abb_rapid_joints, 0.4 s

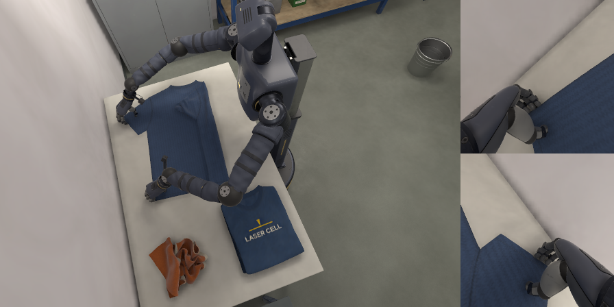R joints 66 32 -82 50 84 -38 -12, 705 -252 815, -1 -1 -100, 90 44 -1, 52, tips 15 14 124, 21 80 125, 4 81 125, -12 78 122, -28 80 109. L joints 69 42 -95 83 43 -45 60, 628 220 815, -2 0 -100, -100 6 2, 41, tips 15 -20 124, 21 -75 125, 4 -76 125, -12 -74 122, -28 -76 110. Torso joints 721. Base. Camera 362 736 2113, -9 -42 -90, -96 28 -4
T_ROB_R: MoveAbsJ [65.6,32.4,-81.5,50.4,84.2,-37.6,-11.8], vmax, fine, tool0;
T_ROB_R: g_MoveTo 51.6;
T_ROB_R: Set_thumb [14.9,14.0,124.4];
T_ROB_R: Set_index [21.1,79.9,125.3];
T_ROB_R: Set_middle [4.4,81.3,125.1];
T_ROB_R: Set_ring [-12.5,78.4,121.6];
T_ROB_R: Set_little [-27.8,80.2,109.3];
T_ROB_L: MoveAbsJ [69.0,41.9,-95.5,83.3,43.2,-45.3,59.7], vmax, fine, tool0;
T_ROB_L: g_MoveTo 41.0;
T_ROB_L: Set_thumb [14.9,-19.7,124.4];
T_ROB_L: Set_index [21.0,-75.4,125.5];
T_ROB_L: Set_middle [4.0,-75.9,125.2];
T_ROB_L: Set_ring [-12.5,-74.1,121.8];
T_ROB_L: Set_little [-27.8,-75.5,109.7];
Set_torso [720.7];
Set_base [0.0,0.0,0.0];

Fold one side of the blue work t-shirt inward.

T_ROB_R: MoveAbsJ [65.2,33.2,-81.8,51.7,83.7,-37.5,-11.1], vmax, fine, tool0;
T_ROB_R: g_MoveTo 0.0;
T_ROB_R: Set_thumb [17.1,47.1,116.9];
T_ROB_R: Set_index [20.1,59.1,121.1];
T_ROB_R: Set_middle [4.4,67.4,123.1];
T_ROB_R: Set_ring [-12.4,68.5,121.6];
T_ROB_R: Set_little [-27.8,70.8,109.3];
T_ROB_L: MoveAbsJ [68.6,42.3,-95.6,84.0,42.8,-45.6,60.1], vmax, fine, tool0;
T_ROB_L: g_MoveTo 5.0;
T_ROB_L: Set_thumb [16.6,-42.4,119.1];
T_ROB_L: Set_index [21.0,-61.0,122.2];
T_ROB_L: Set_middle [4.1,-65.4,123.3];
T_ROB_L: Set_ring [-12.5,-65.6,121.7];
T_ROB_L: Set_little [-27.8,-67.5,109.1];
